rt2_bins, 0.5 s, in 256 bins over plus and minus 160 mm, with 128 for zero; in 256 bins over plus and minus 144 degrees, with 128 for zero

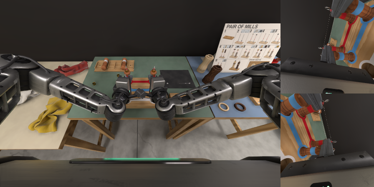R 452 -52 146, 96 16 -24, 24 -1 97, 0. L 447 51 148, 96 -16 -23, -24 1 -97, 0. Base. Head 0 55. Camera 112 0 488, 57 0 -82, 0 -100 0

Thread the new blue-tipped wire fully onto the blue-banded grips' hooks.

0 127 128 129 128 142 128 255 127 129 130 128 142 128 255 128 128 128 128 128
